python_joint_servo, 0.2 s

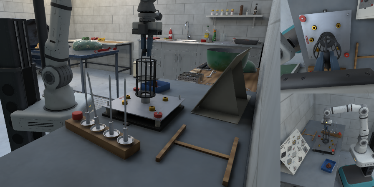R joints 13 7 95 0 78 101, 504 -100 246, 0 0 -100, 91 -40 0, 13. Torso joints 377. Base. Camera 565 -950 356, -9 94 -31, 99 10 1
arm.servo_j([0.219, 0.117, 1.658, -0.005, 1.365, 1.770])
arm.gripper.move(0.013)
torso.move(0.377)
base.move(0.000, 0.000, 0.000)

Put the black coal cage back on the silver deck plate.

arm.servo_j([0.218, 0.119, 1.665, -0.005, 1.357, 1.771])
arm.gripper.move(0.000)
